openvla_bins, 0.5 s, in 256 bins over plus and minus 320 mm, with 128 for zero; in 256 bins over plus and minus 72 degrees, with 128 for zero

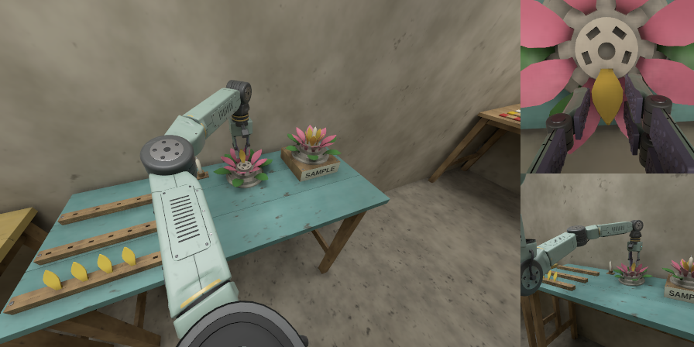R -80 -94 754, -3 75 66, -95 18 -25, 31. Base. Camera 1348, 0 -76 -65

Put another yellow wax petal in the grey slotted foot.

128 119 120 128 128 128 65 128 128 128
